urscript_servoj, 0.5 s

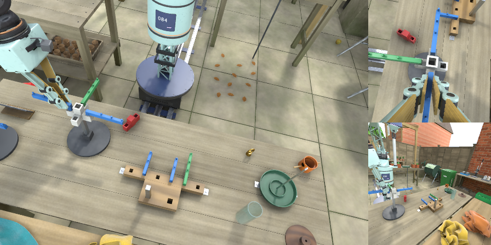R joints 15 51 71 19 60 -115, 979 -153 1027, 7 27 -96, 100 0 7, 11. Torso joints 159. Base. Camera 1386 271 1679, -56 -1 -83, -20 97 12
servoj([0.2568, 0.8902, 1.2340, 0.3257, 1.0423, -2.0028])
rq_move(239)
set_torso([0.159])
set_base([0.000, 0.000, 0.0000])

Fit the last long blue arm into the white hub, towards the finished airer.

servoj([0.2573, 0.9005, 1.2391, 0.3279, 1.0264, -2.0088])
rq_move(255)
set_base([0.000, 0.000, 0.0001])
